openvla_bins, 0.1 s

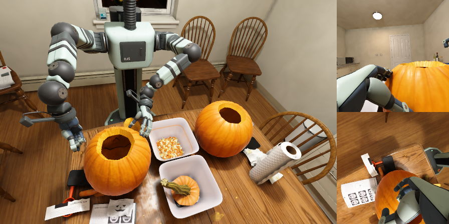R -299 130 567, 39 92 -4, -32 17 93, 30, tips 13 10 92, 13 69 93, 5 37 62, -9 34 56. L -139 77 738, -51 85 -14, -65 -27 71, 81, tips 13 10 103, 18 -89 104, 3 -90 105, -11 -90 102. Camera 843, 13 -66 -74

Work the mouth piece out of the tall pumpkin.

116 132 141 121 129 121 85 128 128 128 128 127 128 128 128 128 128 128 128 128 128 128 128 128 128 255 128 128 128 128 128 128 128 128 128 128 128 128
